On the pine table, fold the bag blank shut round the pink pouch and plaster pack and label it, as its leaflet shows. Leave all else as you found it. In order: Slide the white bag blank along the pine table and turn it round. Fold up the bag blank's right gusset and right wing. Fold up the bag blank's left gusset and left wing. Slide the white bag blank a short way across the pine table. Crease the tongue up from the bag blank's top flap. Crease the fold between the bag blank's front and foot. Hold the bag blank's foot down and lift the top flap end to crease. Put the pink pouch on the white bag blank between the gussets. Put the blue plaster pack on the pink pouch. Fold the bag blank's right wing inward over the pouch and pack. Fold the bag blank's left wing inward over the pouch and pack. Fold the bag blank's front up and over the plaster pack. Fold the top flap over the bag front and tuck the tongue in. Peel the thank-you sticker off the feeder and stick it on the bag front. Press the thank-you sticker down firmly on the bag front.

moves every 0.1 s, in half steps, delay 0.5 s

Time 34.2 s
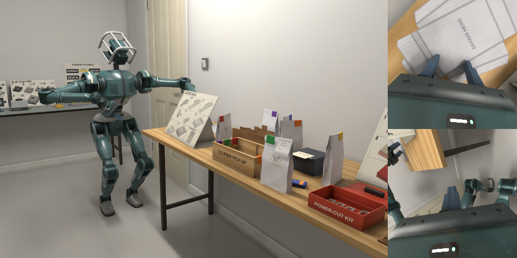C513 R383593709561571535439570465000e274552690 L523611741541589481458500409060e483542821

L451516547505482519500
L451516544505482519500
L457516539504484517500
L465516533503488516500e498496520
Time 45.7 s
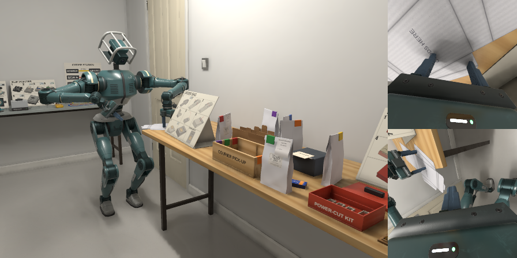C513 R383592709561571535439570465000e274552690 L452611727500600500576500435075e478542796

hold
hold
L481512489500488503500
L466512476500478503500
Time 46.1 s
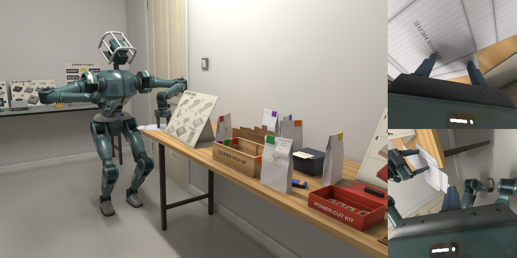C513 R383592709561571535438570465000e274552690 L447612725500600501582500443075e477542792

L458512470501474502500
L455512469501472502500
L455512470500470503500
L457512468500470503500
L457512465501470502500
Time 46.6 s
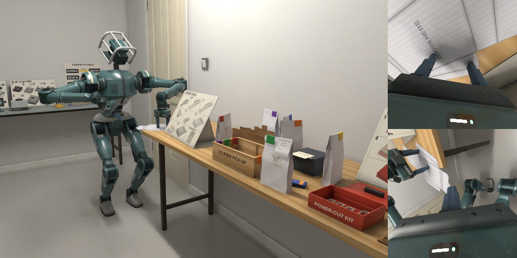C513 R383592709561571535438570465000e274552690 L445612723500600500585500447075e475543789

L457512460500472503500
L458512457500472503500
L461512454500470503500
L470512453501472502500
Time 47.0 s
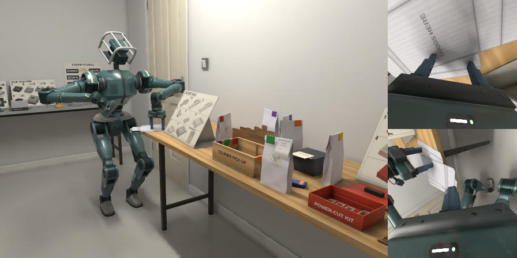C513 R383592709561571535438570465000e274552690 L436612717500600500594500466075e470544781

L482512453500474503500
L503512449498474501500
L517512448498476501500
L524512453500478503500
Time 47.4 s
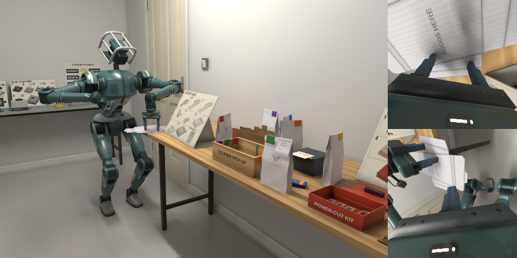C513 R383592709561571535438570464000e274552690 L427612707500600500599500490076e463545772

L521512462500482503500
L515512477498490501500
hold
hold
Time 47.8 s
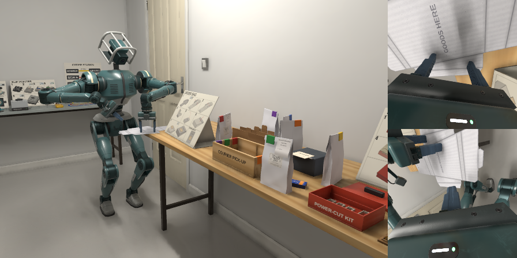C513 R382592709561571535438570464000e274552690 L426612698500600500600500506075e456546765

hold
hold
L503492497
L502476499498506501492
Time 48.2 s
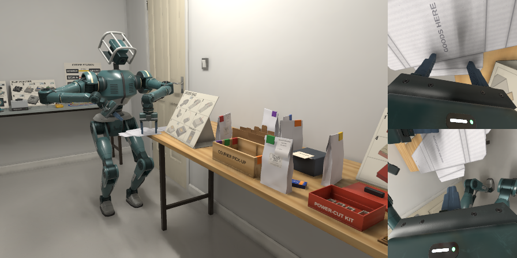C513 R382592709561571535439570465000e274552690 L429612692500600500599500517075e453546762

L500474503494528499500
L501484507492550496488
L501494507489562496500
R499504498 L498498507489568496493
R498522494500492500500 L498500507488570494500
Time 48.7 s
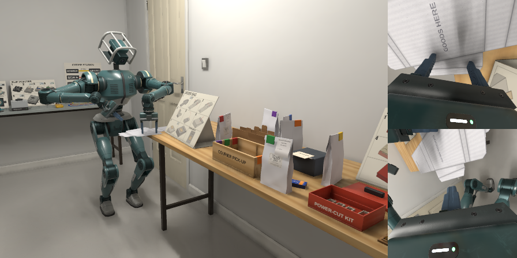C513 R383593709561571535438570465000e274552690 L429610691499600500599501515072e454545762

R496540488502486499500 L498500507488570494493
R494544487502486499500 L496500508489568496500
R496538488500488500500 L496498508489570496492
R498522494 L498498510488570494500
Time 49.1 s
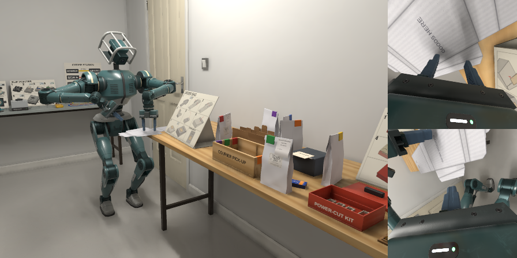C513 R382593709561571535439570464000e274552690 L429607693500600491594496465053e458543766

R500508497 L496500508488570494493
L495500509489568496500e518498522
L495498509489570496493
L495498509488570494500
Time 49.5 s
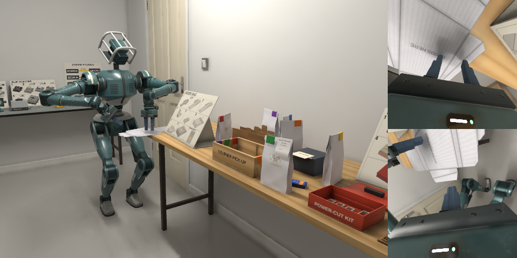C513 R382602706557570542443571459000e275555690 L428607695497598482563488423038e463543771

L495500509488568494493
L496500511488570494500
L494498512488570494493
L494498512491570495500
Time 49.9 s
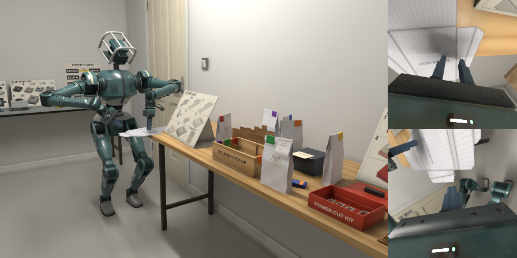C513 R382602706557571541443571459000e276555690 L428607697491597477522480405024e467543776

L494498512491570495491
L494500512488568494500
L496502511489564496500
L500514510493544498500
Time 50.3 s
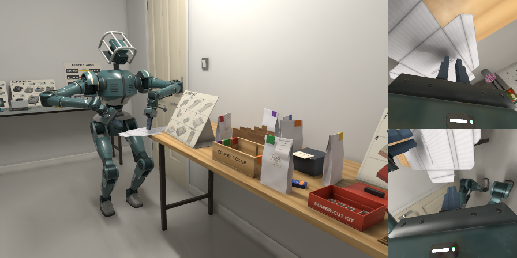C513 R382602706557571541443571459000e276555690 L426606699482595475472471409009e470545780

L505528509496524498500
L505532506499510498500
L503526503
L500516500
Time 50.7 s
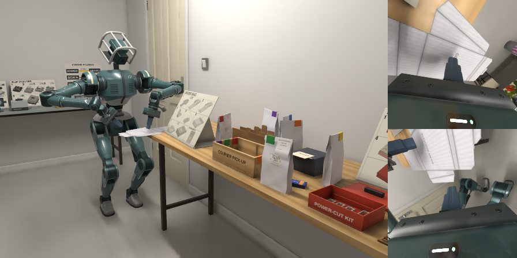C513 R382602706557571541443571459000e276555690 L425606702474594479430466437000e471547782

hold
hold
hold
hold
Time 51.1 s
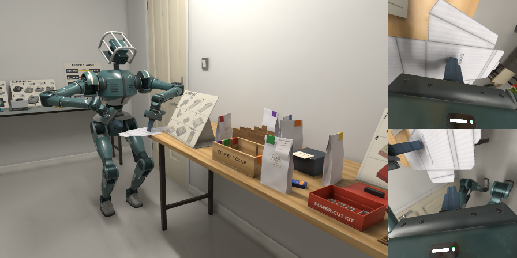C513 R381602706558571541443571459000e276555690 L426611703472594480423466446000e471550782

R500500497
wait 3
R504508502 L508514507
R508516504 L517514512
R511518507 L523514515
R509514505 L520514515
R505510503 L514514512
hold
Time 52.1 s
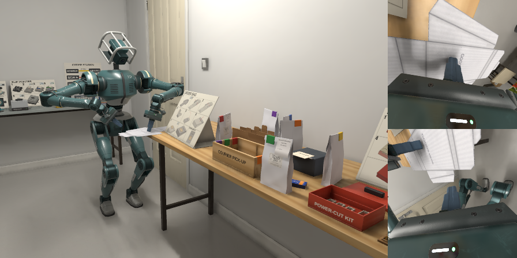C513 R381602706558571541443571459000e276556690 L426611703472594480423465446000e471550783

hold
hold
hold
R508518504
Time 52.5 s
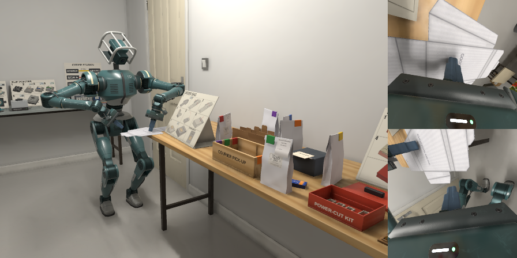C513 R383605707558571541443571459000e277557690 L429611705471594479423465446000e472550786

R518538509500498500500
R524546514e528520493
R525542516
R527520514
R526496513
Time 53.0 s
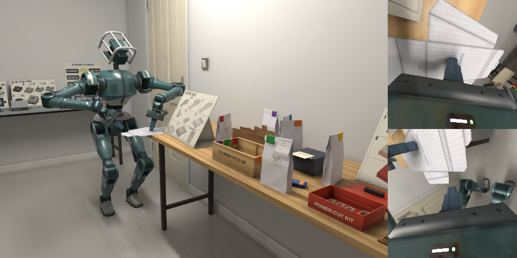C513 R384607707558571541443571459000e278558689 L429611705471594479423465446000e473550786

R525474503
R526462494
R534458491
R542462492
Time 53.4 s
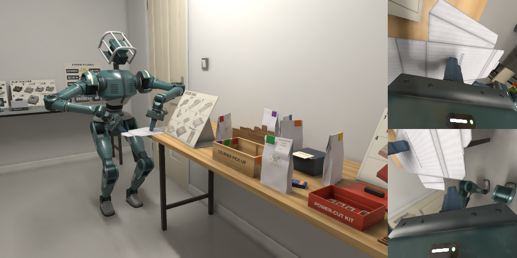C513 R389615711557571542443571458000e284562688 L429611705471594479423465446000e473550786

R543470493
R545476492
R544486488
R544496485
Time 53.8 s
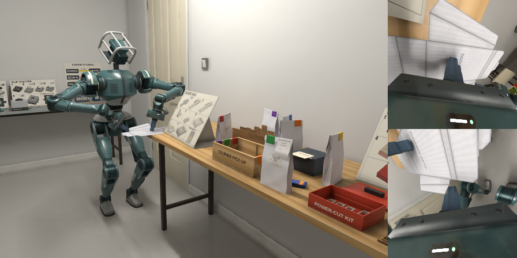C513 R393609710557571542443570458000e289561686 L430611706472594480423466446000e473550786

R536506481
R527512479
R517514483
R510514490
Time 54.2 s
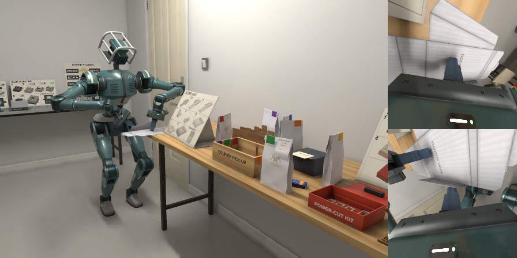C513 R403603709557571542443571458000e298561684 L430611706472594480423466446000e473550786

hold
hold
R502502499
hold
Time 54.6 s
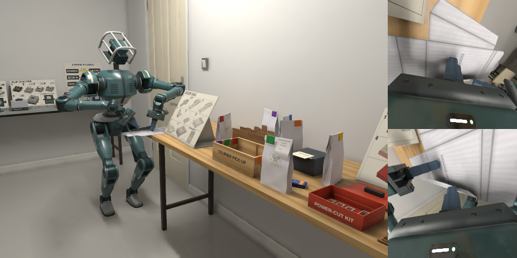C513 R410604705557571542443571458000e304563683 L430611706472594480423466446000e473550786

R500500500
R492488506
R480472513
R471456505e473474496
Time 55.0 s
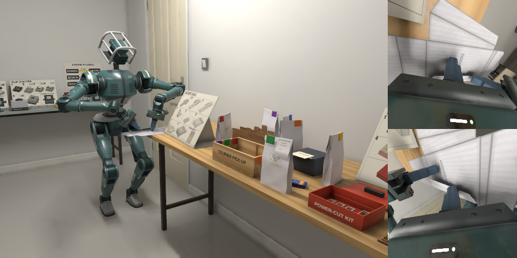C513 R411606704557571542443571458000e304563683 L430611706472594480423466446000e473550786

R470446488e468468495
R481464454500506500500e478476498
R498492417501512502500
R512516400501516502500 L494504502
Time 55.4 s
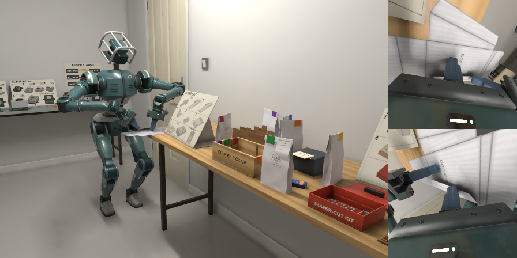C513 R409604705557571542443571458000e302562683 L430611706472594480423466446000e473550786

R522532400500514500500 L494490505
R527538406499512498500 L485486517
R528538413500510500500 L477488532
R523532433500508500500 L475498536e512492521
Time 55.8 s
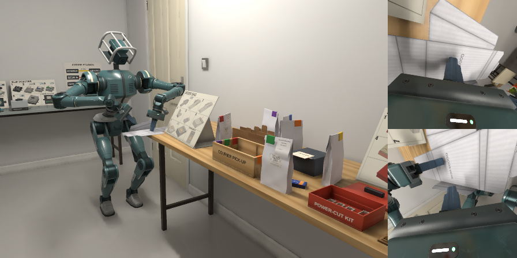C513 R405595696559571539441571461000e298557682 L430611706472594480423466446000e473550786

R516524453498508501500 L481508528500498500500e507492512
R509514472 L490514516e503502507
L498520507
L500518500
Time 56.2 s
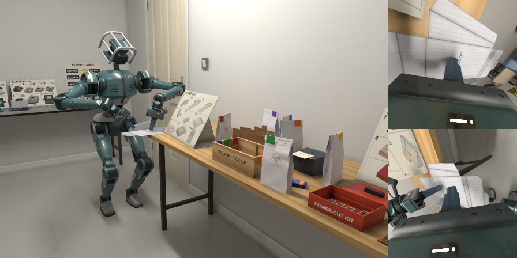C513 R409602678562571534438571466000e305561682 L428609708472594480423466446000e474549788

hold
hold
hold
hold
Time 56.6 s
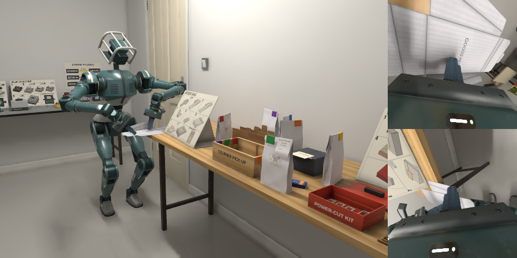C513 R412606669563571532436570468000e309562682 L425611713472594480424466445000e475548790

R508520507
R516538513500502500500
R524546517500504500500
R526542520
R525520521
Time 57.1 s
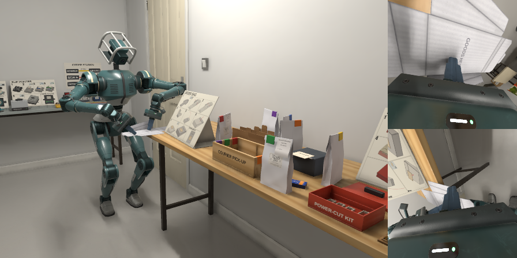C513 R412606669563571531436570468000e309562682 L425611713472594480424466445000e475549790

R519494518
R509474521
R505462529502500499500
R507460543e489478493
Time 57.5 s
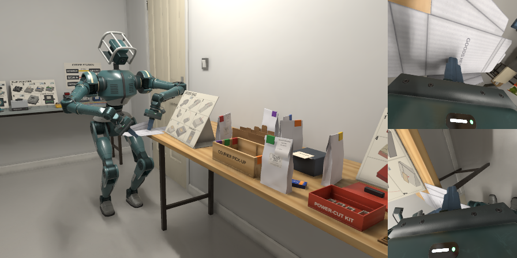C513 R416613672564571530436570469000e312566684 L425611713472594480424466445000e475549790

R509466547
R509470544
R505478542
R504486546
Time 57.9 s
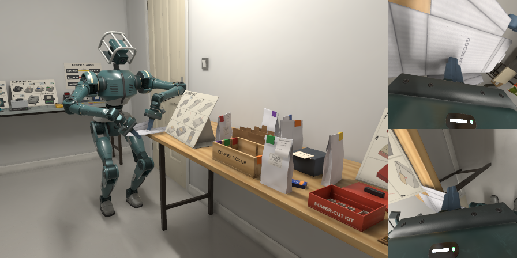C513 R418610676564571529436570470000e312564683 L425611714473594480424466445000e475548790

R499498544
R493506539
R489510532
R491514520
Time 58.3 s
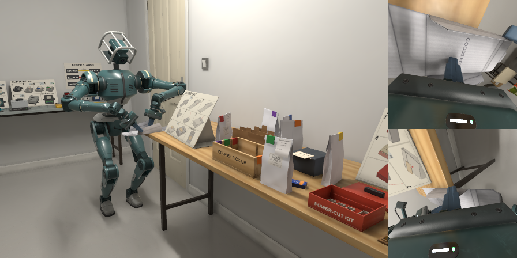C513 R420604685564571530436571470000e311561682 L425611714473594480424466445000e475548790

R493514511
hold
hold
hold
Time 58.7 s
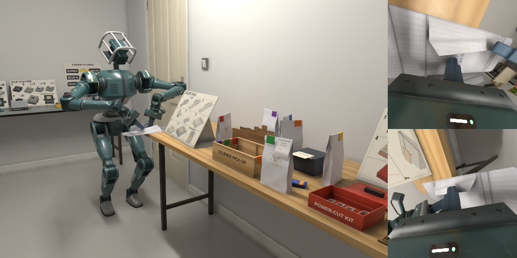C513 R419603694564571530436571470000e309561682 L425611714473594480424466445000e475548790

R506486485
R507466471
R495450468
R475450472500496500500
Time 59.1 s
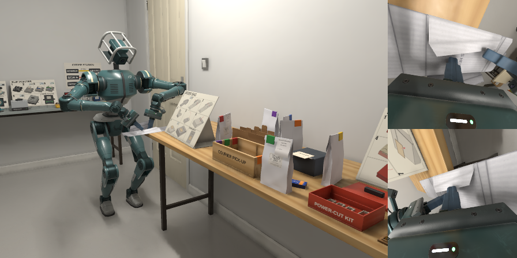C513 R418605696564571530436571470000e308562682 L425611714473594480424466445000e475548790

R447474486502486499500
R426500500500476497500
R432512508500476497500
R454510506502482499500
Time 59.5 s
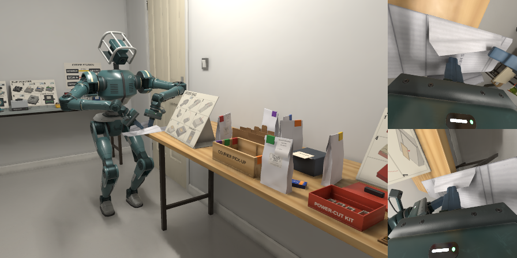C513 R419600692564571530436571470000e308559681 L425611714473594480424466445000e475548790

R478506502
hold
hold
hold
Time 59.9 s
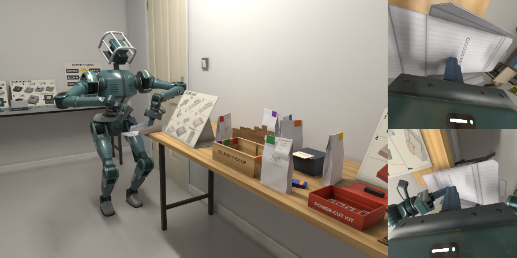C513 R406596691561570537441572463000e297558683 L425611714473594480424466445000e475548790

hold
R500502500 L513514510500502500500
R501502502 L529514520500504500500
R508508507 L544514529
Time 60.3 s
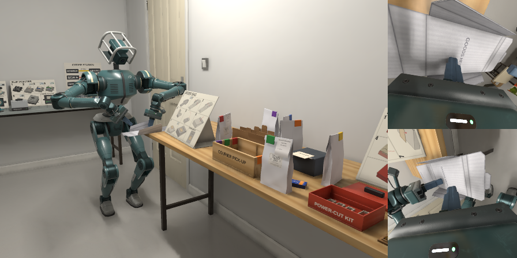C513 R402597691559569541443572460000e296558683 L425611714473594480424466445000e475548790

R516512513502502499500 L550514534503504500500
R517516515 L552516535503506500500
R515516516500502500500 L550516537
R517516515502504499500 L553516537503504497500
R517516515e509502498 L553516537503506497500
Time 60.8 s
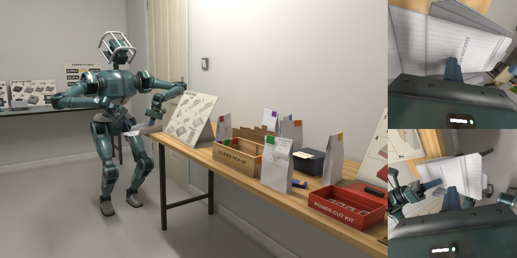C513 R402597691559569541443572460000e296559683 L428611716472594479423465447000e477548795

R517516515 L553516537
R517514515500502500500 L553516537503504497500
R517514515500504497500 L553516537503504497500
R518516516 L553516537504504499500
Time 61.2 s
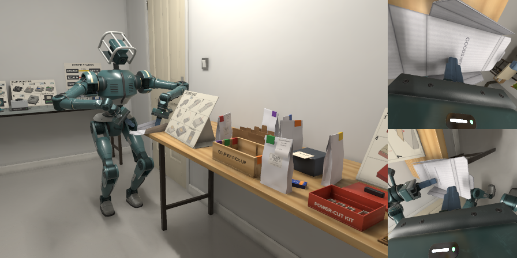C513 R405600695560569541443573461000e298561683 L438611722470593480422464449000e480548804

R515516516502502499500 L545516533504504499500
R516514513 L534516526
R509508508500502500500 L521514517503502497500
hold
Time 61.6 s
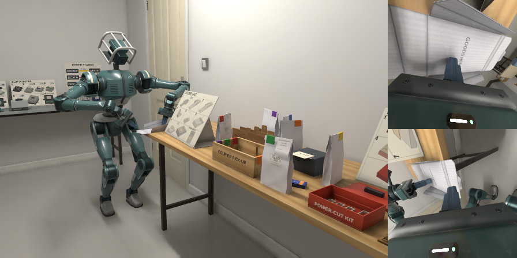C513 R409603698562568540443573463000e301562683 L448611729470593481420465452000e482548812

hold
hold
hold
R500502500500502500500 L501496502e501490502
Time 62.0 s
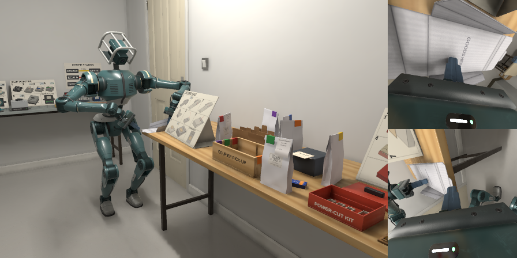C513 R412606701563567540444574464000e303564683 L456611734470594482418465454000e482548817

R500504500 L492480499501500502500e502484499
R498504501500502500500 L457476481496500508500
L424486466491500515500
L407494457489498519500
L400496455488498520500
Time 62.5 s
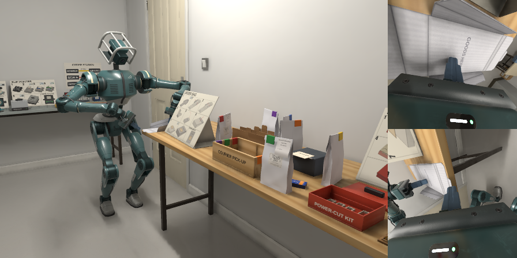C513 R412606701564567539443574465000e302563683 L456611734470594483418466454000e482547817

L398496453488500520500
L404498457488500520500e489522460
L428508465490498516500e489518468
L453520476493498513500
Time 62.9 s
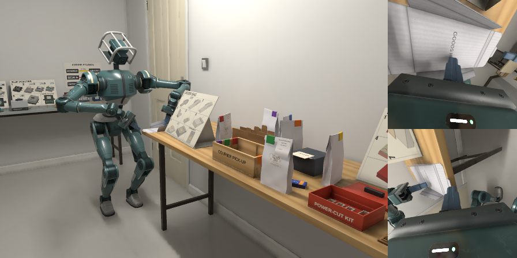C513 R412607702564567538443574465000e302564683 L442607728461590478422456455000e482548812

L477526488
L491524495497500503500
L492514496
L488514494
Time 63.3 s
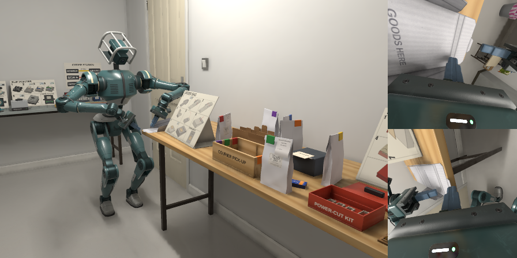C513 R412607702564567538443574465000e302563683 L422607719450581470430442459000e479553804

L488514494
hold
hold
hold
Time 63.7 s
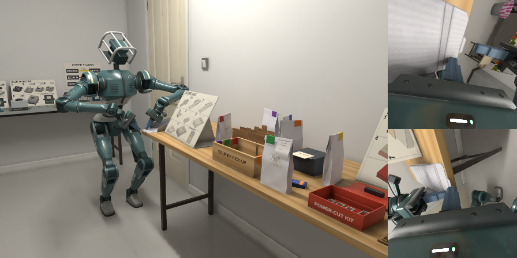C513 R412607702564567538443574465000e302563683 L419610717447578468432438461000e478556803

hold
R503516500
R507534502
R512542506
R513538507
